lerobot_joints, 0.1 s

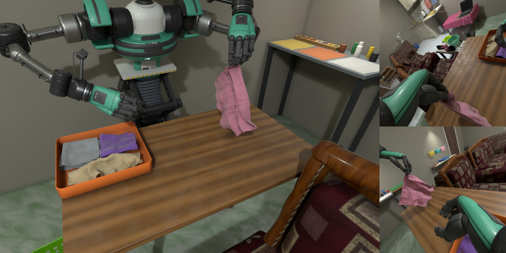R joints 76 85 -79 113 148 -39 -8, 453 -184 175, -28 80 -53, 94 33 1, 30, tips 15 24 125, 21 69 125, 4 69 125, -13 70 122, -28 72 110. L joints 83 37 -42 99 69 -93 15, 560 118 301, -1 0 -100, -83 56 1, 0, tips 15 -43 126, 21 -51 126, 4 -51 127, -13 -47 122, -28 -48 109. Torso joints 197. Base. Camera 1140 -333 541, -73 38 -56, 46 89 1
{"right_j1.pos": 75.9, "right_j2.pos": 84.9, "right_j3.pos": -78.8, "right_j4.pos": 112.9, "right_j5.pos": 147.8, "right_j6.pos": -39.2, "right_j7.pos": -8.3, "right_grip.pos": 31, "right_thumb_x.pos": 15.4, "right_thumb_y.pos": 24.0, "right_thumb_z.pos": 124.8, "right_index_x.pos": 20.9, "right_index_y.pos": 69.3, "right_index_z.pos": 125.5, "right_middle_x.pos": 4.2, "right_middle_y.pos": 69.1, "right_middle_z.pos": 125.1, "right_ring_x.pos": -12.6, "right_ring_y.pos": 70.2, "right_ring_z.pos": 121.6, "right_little_x.pos": -27.7, "right_little_y.pos": 72.4, "right_little_z.pos": 109.6, "left_j1.pos": 83.1, "left_j2.pos": 36.9, "left_j3.pos": -42.2, "left_j4.pos": 99.4, "left_j5.pos": 69.0, "left_j6.pos": -92.9, "left_j7.pos": 14.9, "left_grip.pos": 0, "left_thumb_x.pos": 14.5, "left_thumb_y.pos": -43.2, "left_thumb_z.pos": 125.5, "left_index_x.pos": 21.0, "left_index_y.pos": -50.8, "left_index_z.pos": 125.8, "left_middle_x.pos": 4.0, "left_middle_y.pos": -50.7, "left_middle_z.pos": 126.7, "left_ring_x.pos": -12.8, "left_ring_y.pos": -47.2, "left_ring_z.pos": 121.7, "left_little_x.pos": -28.0, "left_little_y.pos": -48.4, "left_little_z.pos": 109.1, "t1.pos": 196.8, "forward.pos": 0.0, "left.pos": 0.0, "turn_left.pos": 0.0}

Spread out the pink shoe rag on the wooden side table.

{"right_j1.pos": 73.2, "right_j2.pos": 85.4, "right_j3.pos": -79.1, "right_j4.pos": 115.2, "right_j5.pos": 155.6, "right_j6.pos": -32.5, "right_j7.pos": -11.3, "right_grip.pos": 31, "right_thumb_x.pos": 15.2, "right_thumb_y.pos": 23.3, "right_thumb_z.pos": 124.5, "right_index_x.pos": 20.9, "right_index_y.pos": 69.3, "right_index_z.pos": 125.5, "right_middle_x.pos": 4.1, "right_middle_y.pos": 69.0, "right_middle_z.pos": 125.1, "right_ring_x.pos": -12.6, "right_ring_y.pos": 70.2, "right_ring_z.pos": 121.6, "right_little_x.pos": -27.6, "right_little_y.pos": 72.3, "right_little_z.pos": 109.6, "left_j1.pos": 86.5, "left_j2.pos": 35.5, "left_j3.pos": -42.4, "left_j4.pos": 101.2, "left_j5.pos": 67.3, "left_j6.pos": -97.2, "left_j7.pos": 23.0, "left_grip.pos": 0, "left_thumb_x.pos": 16.6, "left_thumb_y.pos": -58.4, "left_thumb_z.pos": 120.7, "left_index_x.pos": 19.9, "left_index_y.pos": -40.6, "left_index_z.pos": 121.7, "left_middle_x.pos": 4.6, "left_middle_y.pos": -45.2, "left_middle_z.pos": 124.0, "left_ring_x.pos": -12.8, "left_ring_y.pos": -47.7, "left_ring_z.pos": 121.7, "left_little_x.pos": -27.9, "left_little_y.pos": -49.0, "left_little_z.pos": 109.3, "t1.pos": 196.9, "forward.pos": 0.0, "left.pos": 0.0, "turn_left.pos": 0.0}
